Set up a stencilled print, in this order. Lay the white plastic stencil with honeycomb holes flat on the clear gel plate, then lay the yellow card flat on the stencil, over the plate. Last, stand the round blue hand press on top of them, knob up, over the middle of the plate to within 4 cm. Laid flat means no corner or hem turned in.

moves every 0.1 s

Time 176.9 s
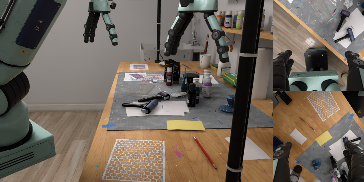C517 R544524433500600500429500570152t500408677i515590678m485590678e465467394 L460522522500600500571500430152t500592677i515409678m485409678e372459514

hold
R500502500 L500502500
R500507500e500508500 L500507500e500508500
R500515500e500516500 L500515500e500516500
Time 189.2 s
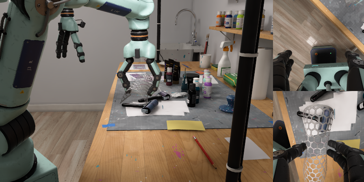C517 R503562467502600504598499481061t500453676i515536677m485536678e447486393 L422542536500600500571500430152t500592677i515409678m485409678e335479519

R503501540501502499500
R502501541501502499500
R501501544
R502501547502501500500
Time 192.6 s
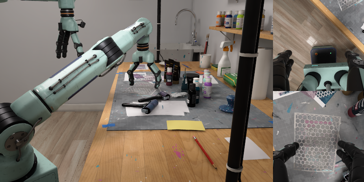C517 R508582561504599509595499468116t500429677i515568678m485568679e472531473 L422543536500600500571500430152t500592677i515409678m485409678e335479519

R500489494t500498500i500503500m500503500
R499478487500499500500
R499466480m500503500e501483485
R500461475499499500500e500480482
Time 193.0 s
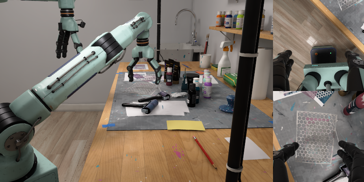C517 R508574556505599510595499469120t500428677i515571679m485571678e473526469 L422543536500600500571500430152t500592677i515409678m485409678e335479519

R502462469e501477476
R505466463499499500500
R510475456499497501500
R514483453498496501500
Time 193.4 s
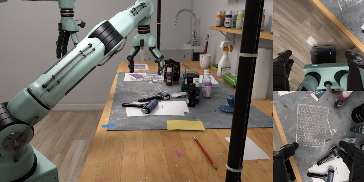C517 R510560543505599509596498471121t500428677i515571678m485571678e474516455 L422543536500600500571500430152t500592677i515409678m485409678e335479519

R516492451498496501500
R517497451498496501500
R518500450498496501500e509491460
R518500451498496501500e506493462
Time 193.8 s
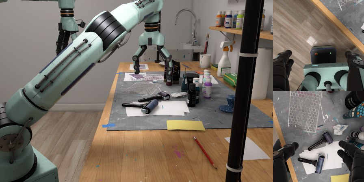C517 R518557519504600507597498478121t500428677i515571678m485571678e478510437 L422543536500600500571500430152t500592677i515409678m485409678e335479519

R519500451498497501500e503493464
R518499451498497501500e500492466
R518500451498496501500e498492467
R518501451497496500500e497493469
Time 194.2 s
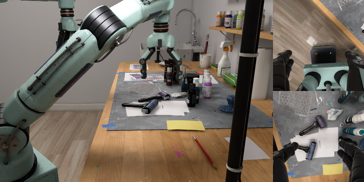C517 R526557498502600505599499483121t500428677i515571678m485571678e478506421 L422543536500600500571500430152t500592677i515409678m485409678e335479519

R518502451497496500500
R518504451498496501500
R517507451498496501500
R517510451498497501500
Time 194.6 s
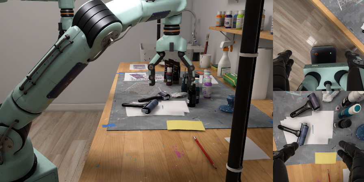C517 R533559477502600503599499489121t500428677i515571678m485571678e476504408 L422543536500600500571500430152t500592677i515409678m485409678e335479519

R516513453498498500500
R515515455499498500500e495499475
R512516459499498500500e497501477
R511515464499498500500
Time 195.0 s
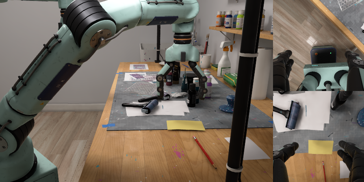C517 R539564460501600501600499492121t500428677i515571678m485571678e473503397 L422543536500600500572500430152t500592677i515409678m485409678e335479519

R509514471
R507512478499499500500
R504507487
hold
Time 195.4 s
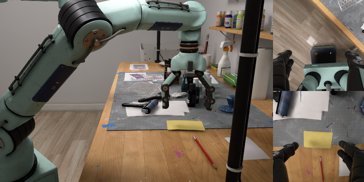C517 R543570448501600500600499494121t500428677i515571678m485571678e472503393 L422543536500600500571500430152t500592677i515409678m485409678e335479519

hold
hold
R499510501
R498519501
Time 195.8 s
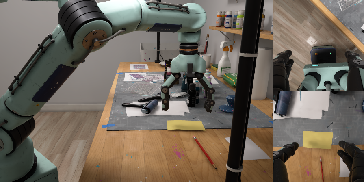C517 R543573449501600500600499494121t500428677i515571678m485571678e472503393 L422543536500600500571500430152t500592677i515409678m485409678e335479519

R499525501
R499525501
R499522501
R500518500e506507495
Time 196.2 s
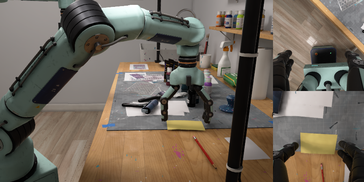C517 R542583449501600500600499494121t500428677i515571678m485571678e474505391 L422543536500600500571500430152t500592677i515409678m485409678e335479519

R500514500
R500510500
R499505501
Rt500499500
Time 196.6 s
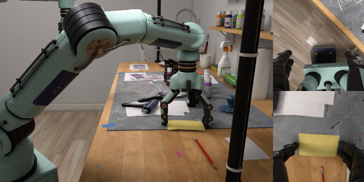C517 R542586449501600500600499494120t500428677i515571678m485571678e475507390 L422543536500600500571500430152t500592677i515409678m485409678e335479519

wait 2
R500502501t500502500i500499500m500498500
Rt500505500i500496500m500495500
Rt500509500i500492500m500492500
R500502500t500512500i500489500m500490500
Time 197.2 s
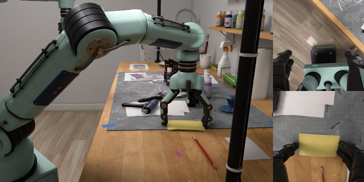C517 R542586449501600500600499494116t500430676i515569678m485567678e475507390 L422543536500600500571500430152t500592677i515409678m485409678e335479519

Ri500488500m500488500
Rt500509500i500488500m500488500
R501501500t500507500i500488500m500488500
R501500500t500508500i500488500m500488500
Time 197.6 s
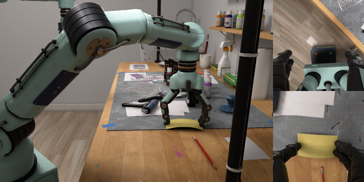C517 R542586449501600500600499494098t500437676i515558678m485557678e475506390 L422543536500600500572500430152t500592677i515409678m485409678e335479519

R500499500t500509500i500489500m500490500
R500498500t500510500i500495500m500495500
R500498500t500510500i500495500m500496500
R500498500t500505500
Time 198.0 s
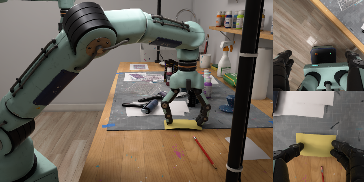C517 R542585449501600500600499494081t500445676i515548678m485548678e475506390 L422543536500600500571500430152t500592677i515409678m485409678e335479519

Ri500496500m500496500
Rt500505500i500494499m500493499
Rt500503500i500499500m500499500
R500499500i500499500m500499500
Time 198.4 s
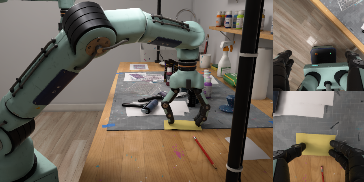C517 R542585449501600500600499494068t500452676i515543678m485542678e475506390 L422543536500600500571500430152t500592677i515409678m485409678e335479519

R500496500t500502500i500502500m500503500
R500493500i500502500m500502500
R500489500
R500485500
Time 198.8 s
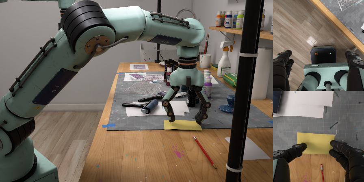C517 R542582449501600500600499494069t500453676i515545678m485545678e474505391 L422543536500600500571500430152t500592677i515409678m485409678e335479519

R500481500
R499480500
R500487500
hold
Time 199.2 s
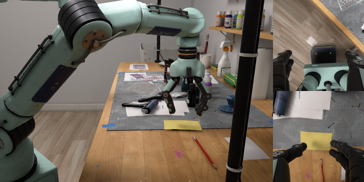C517 R542575449502600500600498494069t500454676i515545678m485545678e472503392 L422543536500600500571500430152t500592677i515409678m485409678e335479519

hold
hold
R499501500t500498500i500502500m500502500
R499503500t500495500i500505500m500506500
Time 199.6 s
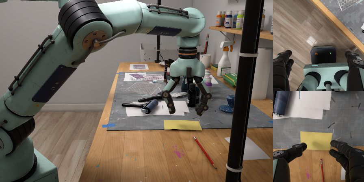C517 R542575449501600500600499494070t500453676i515546678m485545678e472503392 L422543536500600500571500430152t500592677i515409678m485409678e335479519

R499504500t500491500i500509500m500509500
R498505500t500489500i500511500m500511500
R498506500t500488500i500512500m500511500
R498506500t500489500i500512500m500512500
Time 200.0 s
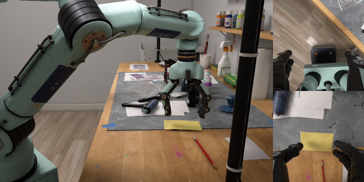C517 R541577449501600500600499494095t500440676i515558678m485558678e472503392 L422543536500600500571500430152t500592677i515409678m485409678e335479519

R498506501t500489500i500512500m500512500
R498506501t500489500i500511500m500511500
R497506500
R497507500t500496500
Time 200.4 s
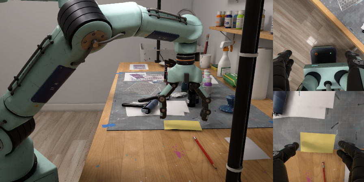C517 R540580449501600500600499494119t500429676i515570678m485570678e472503391 L422543536500600500571500430152t500592677i515409678m485409678e335479519

R498506500500501500500
R498506500e503503497
R498506500
R499506500
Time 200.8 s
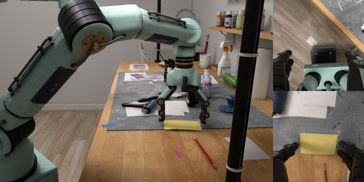C517 R540583449501600500600499493119t500428676i515570678m485570678e473504390 L422543536500600500571500430152t500592677i515409678m485409678e335479519

R500506500
R501506500
R500505500
R500505500
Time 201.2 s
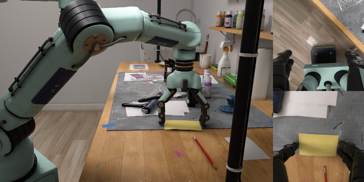C517 R540585449501600500600499494119t500428676i515570678m485570678e473505390 L422543536500600500571500430152t500592677i515409678m485409678e335479519

R500504500
R500503500
R500502500
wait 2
Rt500506500i500496500m500496500
Rt500508500i500495500m500495500
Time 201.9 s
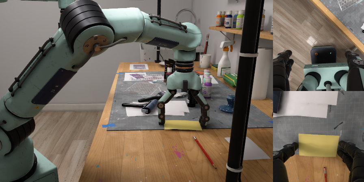C517 R540586449501600500600499494119t500428676i515570678m485570678e474505390 L422543536500600500571500430152t500592677i515409678m485409678e335479519

Rm500495500
Rt500505500i500494500m500494500
Ri500494500m500495500
hold
Rt500504501
Rt500500501i500498501
Rt500505501i500495501m500495501
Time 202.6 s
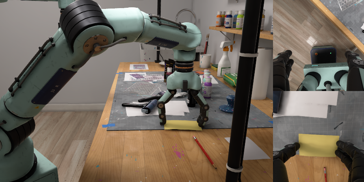C517 R540586449501600500600499494108t500433676i515563678m485563678e474505390 L422543536500600500571500430152t500592677i515409678m485409678e335479519

Rt500509501i500492501m500492501
Rt500512500i500490500m500491500
Rt500512501i500491500m500491500
Rt500509500
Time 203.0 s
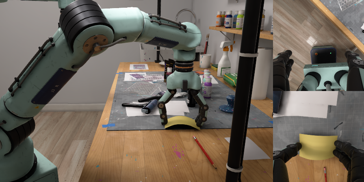C517 R540586449501600500600499494095t500439677i515556678m485556678e474505390 L422543536500600500571500430152t500592677i515409678m485409678e335479519

Rt500506500
Rt500504500
hold
hold
R500501499t500506500i500495500m500496500
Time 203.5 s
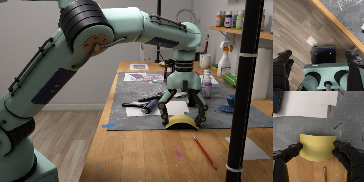C517 R540586449501600500600499494091t500441677i515554678m485554678e474505390 L422543536500600500571500430152t500592677i515409678m485409678e335479519

R500498499t500507500i500494500m500495500
R500497500m500495500
Rt500506500i500494500m500494500
R500499500t500506500i500494500m500494500
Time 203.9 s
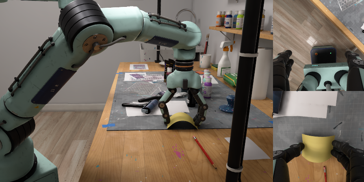C517 R540585449501600500600499493080t500447677i515549678m485549678e473505390 L422543536500600500571500430152t500592677i515409678m485409678e335479519

Rt500506500m500494500
Rt500506500i500494500m500494500
R500499500t500506499i500494499m500494499
R500497500t500506499i500494499m500494499
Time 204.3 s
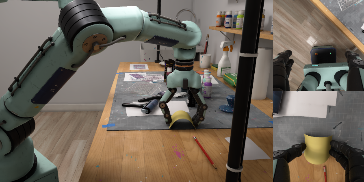C517 R540584449501600500600499493070t500452677i515544678m485544678e473504390 L422543536500600500571500430152t500592677i515409678m485409678e335479519

R500493500t500506499i500494499m500494499
R500489500i500496500
R500485500t500503500m500497500
R500481501
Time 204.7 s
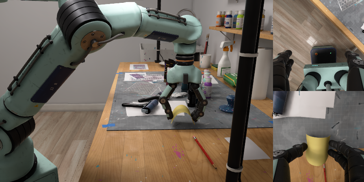C517 R540579449501600500600499493062t500456676i515540678m485540677e472503391 L422543536500600500571500430152t500592677i515409678m485409678e335479519

R499480501
R499486500t500501500
hold
hold
Rt500500501
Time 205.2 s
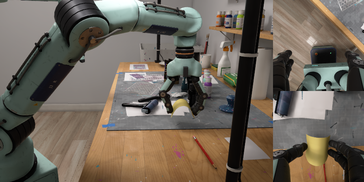C517 R540575449501600500600499494061t500456676i515540678m485540678e471502392 L422543536500600500571500430152t500592677i515409678m485409678e335479519

R500499502
R498493509500497500500
R494486518500495500500
R490479529500493499500e503500511
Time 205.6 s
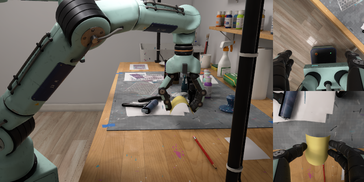C517 R539572453501600500600499497063t500454677i515540678m485540678e471501394 L422543536500600500571500430152t500592677i515409678m485409678e335479519

R488477538501492499500
R487479544501491499500
R486483545501490499500
R487490539501487498500
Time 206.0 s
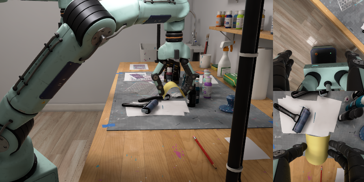C517 R533563470503600502599497510063t500454677i515540678m485540678e473502402 L422543536500600500572500430152t500592677i515409678m485409678e335479519

R489495533501483498500
R488498535502481498500
R487500541502481498500e509508517
R486501545502481497500e511510521
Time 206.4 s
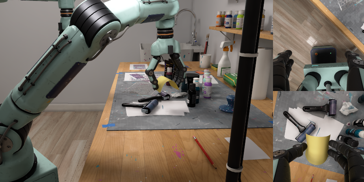C517 R529562484505600504594494533063t500454677i515540678m485540678e476504409 L422543536500600500571500430152t500592677i515409678m485409678e335479519

R485502548502481497500
R484501548502481498500
R485501548502481498500
R485501548502481498500
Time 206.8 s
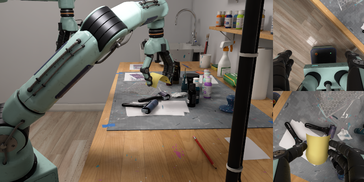C517 R521562507506599508579490560063t500454677i515540678m485540678e479508422 L422543536500600500572500430152t500592677i515409678m485409678e335479519

R485502548502481497500
R485502548502481497500e504512533
R485501548502481497500e502514535
R484501548502481498500
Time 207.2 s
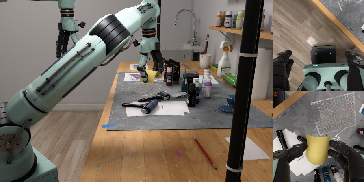C517 R515563527507599512559486580063t500454677i515540678m485540678e480513437 L422543536500600500571500430152t500592677i515409678m485409678e335479519

R485502547502482498500
R487505542502483498500
R489510536502485498500
R490520532502490498500
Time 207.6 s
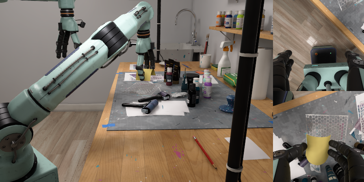C517 R509565545506599516536483592063t500454677i515540678m485540678e478518453 L422543536500600500572500430152t500592677i515409678m485409678e335479519

R491529528501495499500
R494532521501498499500e507518511
R496529515501499499500
R498523508501499500500
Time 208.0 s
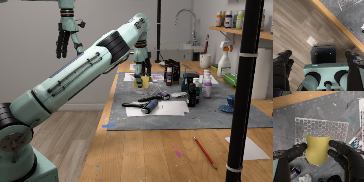C517 R506578555506598517531482593063t500454677i515540678m485540678e479525459 L422543536500600500571500430152t500592677i515409678m485409678e335479519

R499518503
R500510500
hold
hold
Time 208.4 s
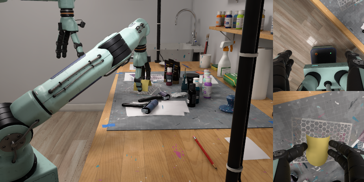C517 R506582556506598517531482593061t500456677i515540678m485540678e480526459 L422543536500600500571500430152t500592677i515409678m485409678e335479519

R500501500m500500501
R500498500t500496500i500505501m500505501
R500497501t500488500i500514501m500513501
R500497500t500484500i500519500m500518500
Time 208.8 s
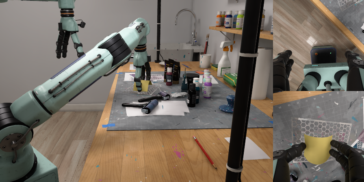C517 R506581556506598517531482593078t500448677i515548679m485548679e480526459 L422543536500600500572500430152t500592677i515409678m485409678e335479519

R500498500t500486499i500517499m500517499
Ri500510499
Rt500497500i500504500m500504500
Rm500501500
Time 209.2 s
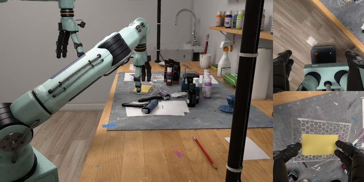C517 R506581556506598517531482593101t500437676i515561678m485561678e480526459 L422543536500600500571500430152t500592677i515409678m485409678e335479519

R500498499t500505500i500498500m500498500
R502488495500499499500t500508500i500494500m500494500
R504475490500498498500t500511500i500491500m500491500
R505463485499497497500t500509500i500489500m500489500
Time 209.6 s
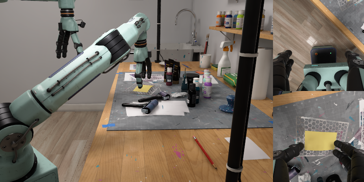C517 R507574553507598517528481594086t500446677i515554678m485555678e479523457 L422543536500600500571500430152t500592677i515409678m485409678e335479519

R507457482499497497500t500506500i500488500m500489500
R512455478499497497500t500505500i500489500m500489500e491482492
R516457474498496497500t500504500i500495500m500495500e492485491
R521463470498495496500t500504500i500496500m500495500
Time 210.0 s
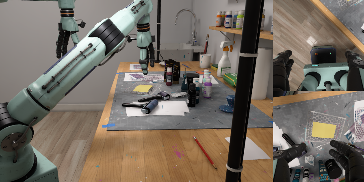C517 R513556543511598516522481596069t500452677i515544678m485544678e475515453 L422543536500600500571500430152t500592677i515409678m485409678e335479519

R526470468498494495500t500505500
R532479465497492493500t500503500i500497500m500497500
R535488464496491491500t500511499i500491499m500491499
R537494463497491491500t500501500i500499500m500499500e507494472
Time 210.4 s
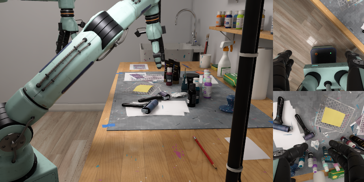C517 R527548528520597515509483598056t500460676i515538678m485538678e475510445 L422543536500600500571500430152t500592677i515409678m485409678e335479519

R538498463497491492500m500501500e509497471
R539500463497492493500e508498472
R538500464497492493500e506498473
R538500463497492493500i500501500e506500475
